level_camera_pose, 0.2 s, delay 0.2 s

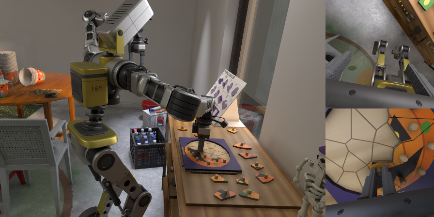R 195 505 901, 0 100 0, -8 0 -100, 11. L -141 239 1369, 0 100 0, 61 0 -79, 110. Base. Camera 549, 2 34 94, 100 -6 0
R549626475500600500492500400011 L465560592500600500561500421110 B500500500

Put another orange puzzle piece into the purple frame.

R549626475500600500492500400026
